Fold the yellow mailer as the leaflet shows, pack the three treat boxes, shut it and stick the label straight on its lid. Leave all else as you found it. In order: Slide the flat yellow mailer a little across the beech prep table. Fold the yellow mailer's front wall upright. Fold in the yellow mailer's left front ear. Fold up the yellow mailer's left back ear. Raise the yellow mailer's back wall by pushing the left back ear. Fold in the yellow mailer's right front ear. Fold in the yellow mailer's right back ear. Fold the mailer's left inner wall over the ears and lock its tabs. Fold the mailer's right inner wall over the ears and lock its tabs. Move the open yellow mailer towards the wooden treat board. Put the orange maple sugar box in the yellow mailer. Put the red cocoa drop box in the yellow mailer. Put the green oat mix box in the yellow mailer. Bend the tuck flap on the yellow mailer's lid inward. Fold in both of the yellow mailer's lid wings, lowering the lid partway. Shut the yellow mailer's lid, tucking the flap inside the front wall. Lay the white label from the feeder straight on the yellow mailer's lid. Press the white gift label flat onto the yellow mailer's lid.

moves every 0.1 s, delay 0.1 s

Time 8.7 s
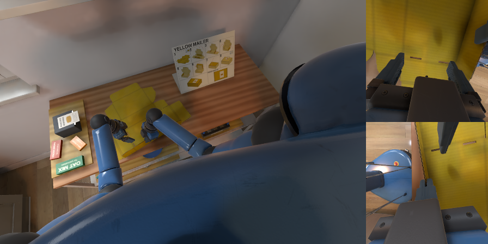C565 R449707315468593481447499585002e532648279 L420703323520597513555500416087e440648241

R501501498499507500500 L486471467500503502464
R501501498499505499500 L496482461500503502500
L506495457500503502500
L509511461500503502500
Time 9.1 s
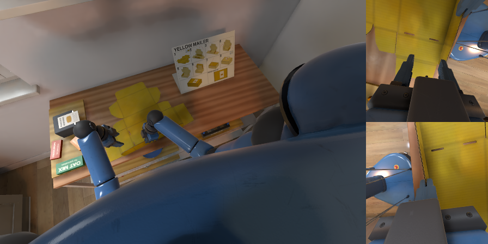C565 R450707315467593483453500588002e534649278 L417693307517598513551503414054e445650228

L508525469500502503500
L504538484500502503500
L499543499500503502500
L490527517
